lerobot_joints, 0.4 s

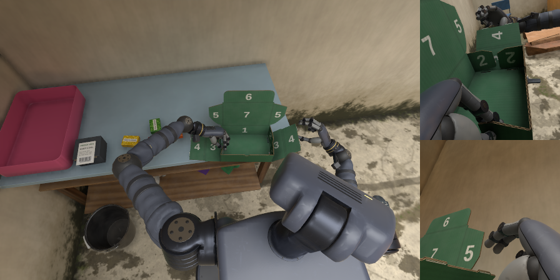R joints 8 25 7 75 141 -68 -83, 539 -264 118, 43 89 -19, 38 1 93, 62, tips 16 8 124, 24 85 125, 6 85 125, -10 40 66, -21 39 59. L joints 70 41 -92 80 138 -50 -54, 509 82 51, -33 -35 -87, -34 91 -24, 0, tips 7 -40 123, 24 -49 125, 6 -56 126, -10 -43 56, -21 -42 49. Torso joints 656. Base. Camera -15 152 972, 52 -1 -85, -5 -100 -2
{"right_j1.pos": 7.9, "right_j2.pos": 25.3, "right_j3.pos": 7.3, "right_j4.pos": 75.1, "right_j5.pos": 141.2, "right_j6.pos": -67.9, "right_j7.pos": -82.5, "right_grip.pos": 65, "right_thumb_x.pos": 15.6, "right_thumb_y.pos": 8.2, "right_thumb_z.pos": 124.0, "right_index_x.pos": 24.0, "right_index_y.pos": 85.4, "right_index_z.pos": 125.5, "right_middle_x.pos": 6.5, "right_middle_y.pos": 85.4, "right_middle_z.pos": 125.3, "right_ring_x.pos": -9.9, "right_ring_y.pos": 40.1, "right_ring_z.pos": 65.7, "right_little_x.pos": -20.9, "right_little_y.pos": 38.9, "right_little_z.pos": 59.2, "left_j1.pos": 70.1, "left_j2.pos": 41.1, "left_j3.pos": -92.0, "left_j4.pos": 79.6, "left_j5.pos": 137.8, "left_j6.pos": -50.3, "left_j7.pos": -54.3, "left_grip.pos": 0, "left_thumb_x.pos": 6.7, "left_thumb_y.pos": -40.4, "left_thumb_z.pos": 122.6, "left_index_x.pos": 24.5, "left_index_y.pos": -48.7, "left_index_z.pos": 125.3, "left_middle_x.pos": 6.4, "left_middle_y.pos": -55.7, "left_middle_z.pos": 125.9, "left_ring_x.pos": -10.0, "left_ring_y.pos": -43.2, "left_ring_z.pos": 55.8, "left_little_x.pos": -21.4, "left_little_y.pos": -42.0, "left_little_z.pos": 49.4, "t1.pos": 656.1, "forward.pos": 0.0, "left.pos": 0.0, "turn_left.pos": 0.0}

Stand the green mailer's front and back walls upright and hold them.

{"right_j1.pos": 8.3, "right_j2.pos": 25.3, "right_j3.pos": 7.1, "right_j4.pos": 74.5, "right_j5.pos": 141.0, "right_j6.pos": -67.9, "right_j7.pos": -82.6, "right_grip.pos": 65, "right_thumb_x.pos": 15.8, "right_thumb_y.pos": 8.8, "right_thumb_z.pos": 124.0, "right_index_x.pos": 24.0, "right_index_y.pos": 85.5, "right_index_z.pos": 125.4, "right_middle_x.pos": 6.5, "right_middle_y.pos": 85.6, "right_middle_z.pos": 125.3, "right_ring_x.pos": -9.9, "right_ring_y.pos": 40.1, "right_ring_z.pos": 65.4, "right_little_x.pos": -20.6, "right_little_y.pos": 38.9, "right_little_z.pos": 59.1, "left_j1.pos": 69.3, "left_j2.pos": 38.5, "left_j3.pos": -93.0, "left_j4.pos": 75.1, "left_j5.pos": 138.2, "left_j6.pos": -53.2, "left_j7.pos": -52.9, "left_grip.pos": 0, "left_thumb_x.pos": 15.7, "left_thumb_y.pos": -51.9, "left_thumb_z.pos": 119.5, "left_index_x.pos": 21.7, "left_index_y.pos": -41.3, "left_index_z.pos": 122.4, "left_middle_x.pos": 5.7, "left_middle_y.pos": -48.1, "left_middle_z.pos": 122.2, "left_ring_x.pos": -9.9, "left_ring_y.pos": -43.4, "left_ring_z.pos": 55.4, "left_little_x.pos": -21.3, "left_little_y.pos": -41.2, "left_little_z.pos": 50.9, "t1.pos": 655.5, "forward.pos": -0.1, "left.pos": 0.0, "turn_left.pos": 0.0}
